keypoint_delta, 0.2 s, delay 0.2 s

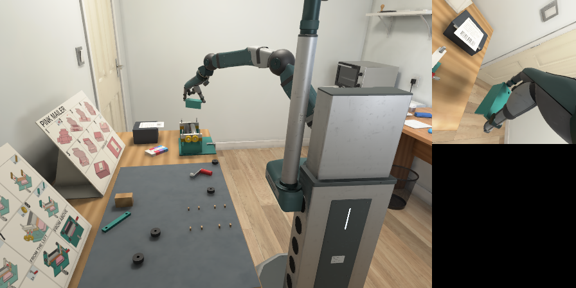R -109 359 1416, 10 94 32, -96 0 29, 63, tips 16 -7 125, 15 98 126, 6 45 62. Base. Camera 527, 0 39 92, 100 -1 0

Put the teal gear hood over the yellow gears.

R485500396477500514502501487t499509501i500492502m500500500 B500500500
